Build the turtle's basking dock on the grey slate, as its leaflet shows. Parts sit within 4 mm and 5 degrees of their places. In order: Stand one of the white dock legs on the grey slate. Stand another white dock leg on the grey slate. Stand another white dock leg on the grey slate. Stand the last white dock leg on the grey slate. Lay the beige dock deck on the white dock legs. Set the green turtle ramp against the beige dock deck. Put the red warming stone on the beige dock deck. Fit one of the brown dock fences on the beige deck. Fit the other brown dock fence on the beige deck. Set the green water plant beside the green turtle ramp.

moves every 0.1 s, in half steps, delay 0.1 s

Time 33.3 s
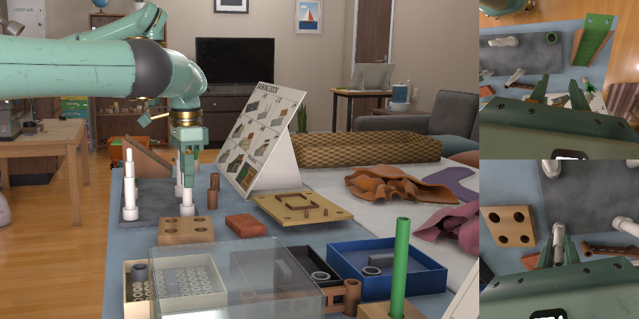C512 R472570508501600500469500595020e463506437 L443535583501600500507500600040e375505585

hold
R500500498500500500520
hold
hold
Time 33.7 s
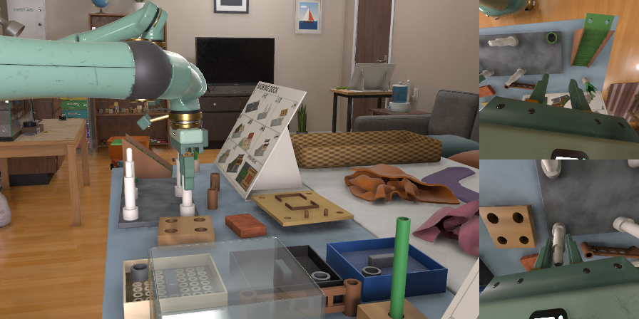C512 R472570508501600500469500595040e463507437 L443534583501600500507500600040e375505585

R498498500
hold
hold
R500476500
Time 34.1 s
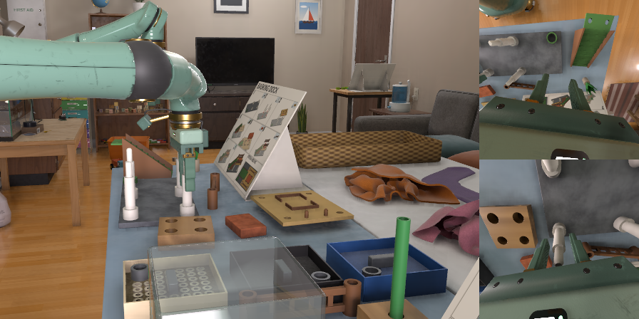C512 R472570508501600500469500595040e463507437 L443534583501600500507500600040e375505585

R500448500
R498420500e503460496
R498406500
R500416498
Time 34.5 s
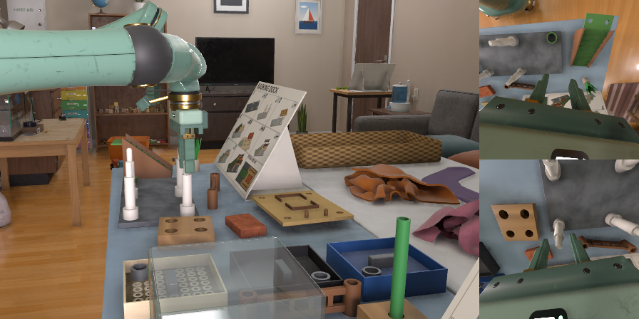C512 R472558508501600500468500595040e464501436 L443535583501600500507500600040e375505585

R500440498
R498470500
R498490500
hold
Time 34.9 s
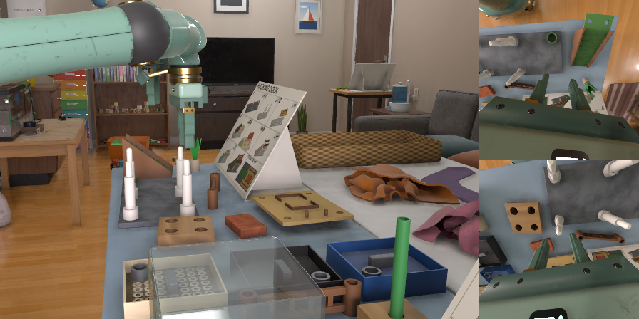C512 R472547508501600500468500595040e463493436 L443534583501600500507500600040e375505585

hold
hold
B502503503
B505508508
B509513512
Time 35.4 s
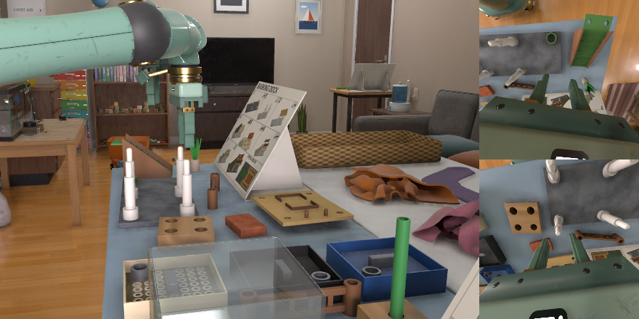C512 R472547509501600500468500595040e463493437 L442534584501600500507500600040e375505586

B512518516
B515522521
B517525524
B519528526
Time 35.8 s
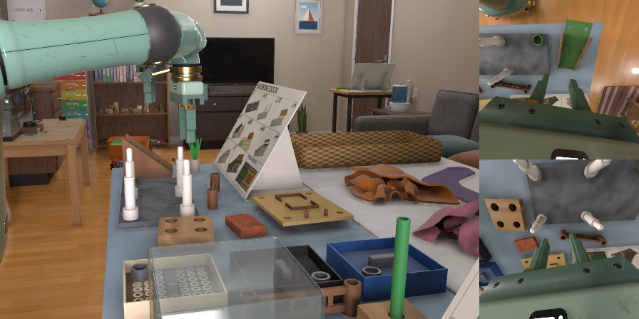C512 R471547525501600500463500593040e466493451 L437534598501600500501500600040e370505595

B520530527
B520530528
B520529527
B518527525
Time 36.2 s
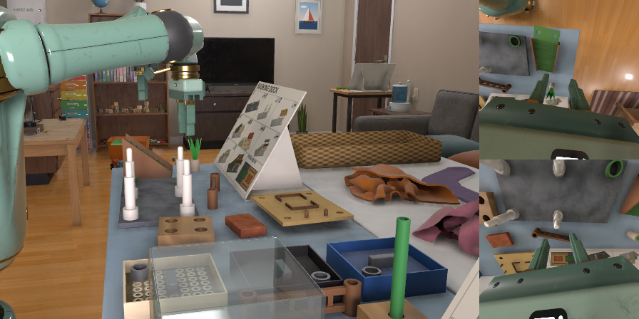C512 R467547549501600500455500589040e468493474 L428535620501600500493500600040e362505610

B516524522
B514520518
B511515514
B507510509
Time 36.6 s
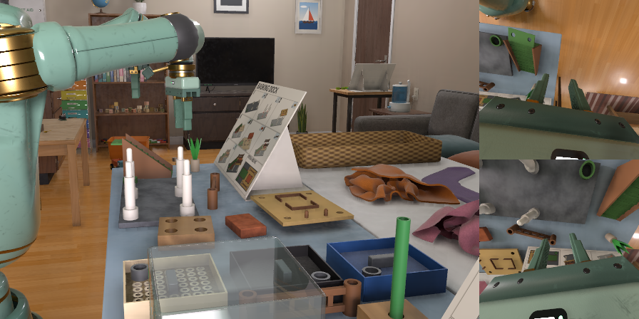C512 R464547567501600500450501587040e469493494 L420535635501600500487500599040e354505623

B503504504
hold
hold
hold
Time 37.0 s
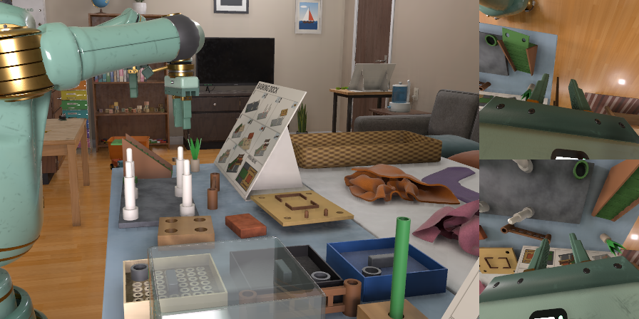C512 R463547570501600500449500586040e469493499 L418534637501600500486500599040e352505626

hold
hold
hold
R513500488500510500540 L510498482500504500500
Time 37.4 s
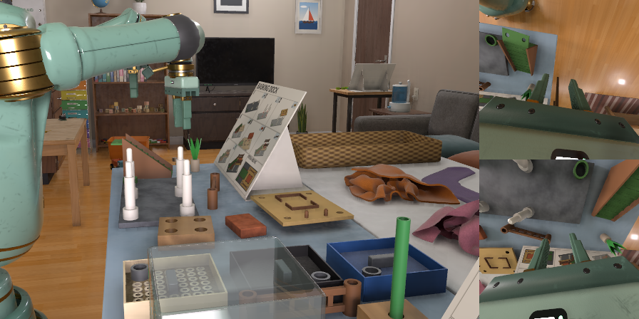C512 R463547570501600500449500586040e469493498 L418534638501600500486500599040e352505626

R532502474500522500540 L522498460500510500500
R556504456500538500540 L542494433500516500500
R570506442502552500513 L554492413500520500500e545484499
R580506436502558500500 L558494403500524500500
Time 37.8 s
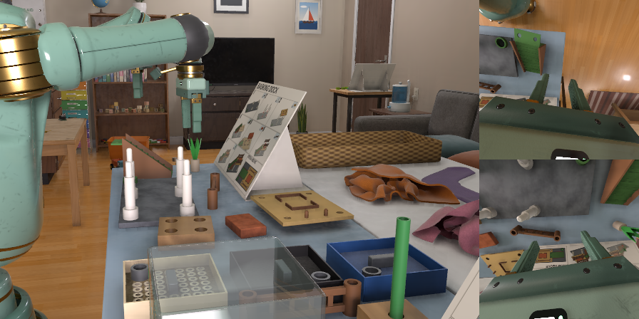C512 R471548564501600500468500595086e474494493 L425534627501600500495500600040e355504626

R584506433500560500500 L558494399500524500500
R584506433500560500500 L561494398500524500500
R582508433500560500500 L560492400498524500500
R582508433500560500500e530516441 L558494401498526500500
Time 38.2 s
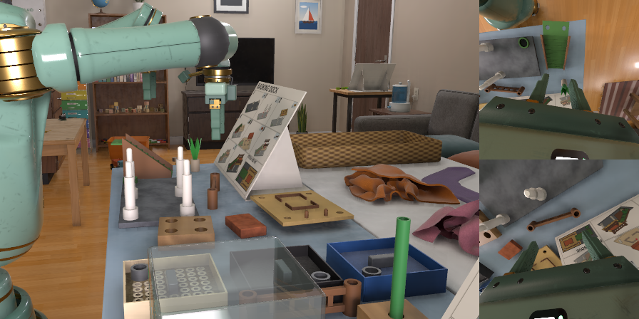C512 R489550549501600501513499599086e484495478 L437533606500600501513499599040e369501624

R582508433500560500500e525516444 L555494407500524500500
R582506435500558500500e521512447 L543496427500518500500
R582506435500558500500e516510450 L528496452498512498500
R582506435500560500500e513510454 L512498478
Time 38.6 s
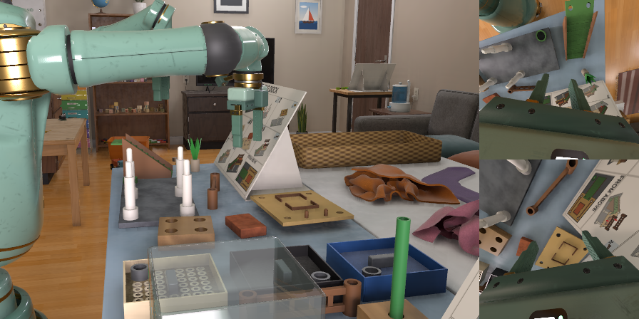C512 R507551535500600501554499584086e489498466 L447532588500600500528500596040e385499618

R582508435500560500500e510510457
R582516433500560500500e509514463
R580528434498558498500e508520471
R568556446498548498500
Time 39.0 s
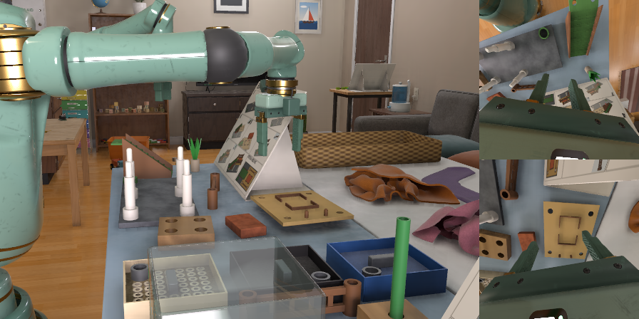C512 R525555520500600501586500551086e492501456 L448532586501600500529500596040e387499617

R551578459500536500500
R529574477500522500500
R510554492
R500528500
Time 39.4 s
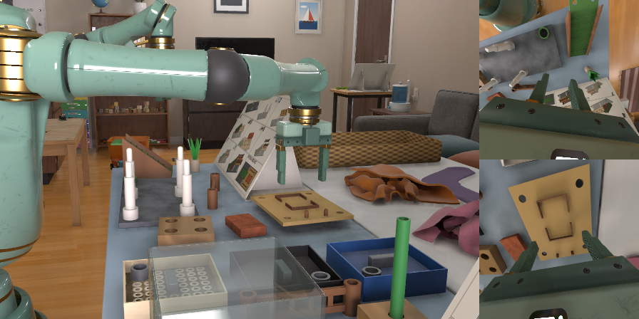C512 R534569513499600501595500530086e492509454 L449532586501600500529500596040e387499617

hold
hold
hold
hold
R498510500
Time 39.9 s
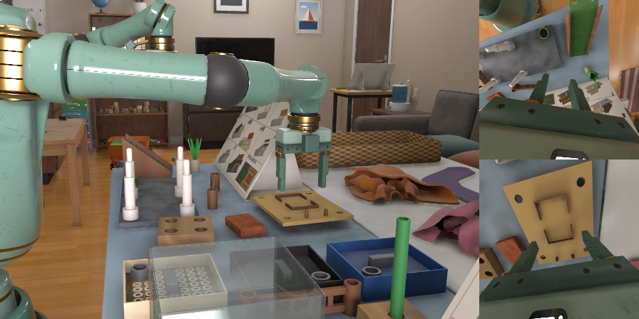C512 R534572513500600501595500530086e492511454 L448532586501600500529500596040e387499617

R498524500
R498534502
R498538502
R498532500500500498500
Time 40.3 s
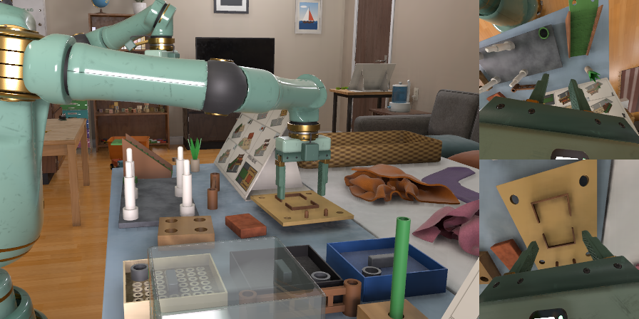C512 R534577513500600501595500530086e492514455 L448532586501600500529500596040e387499617

R498524500
R500512500
hold
hold
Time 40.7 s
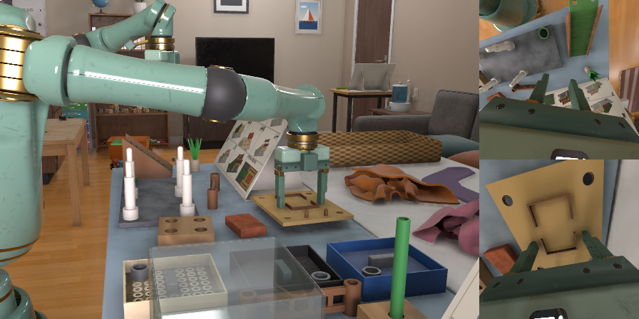C512 R534581513501600501595499530086e491517455 L448532586501600500529500596040e387499617

hold
R498500500500500500460
R498500500500500500460
R500500500500500498460
R500500500500500498490
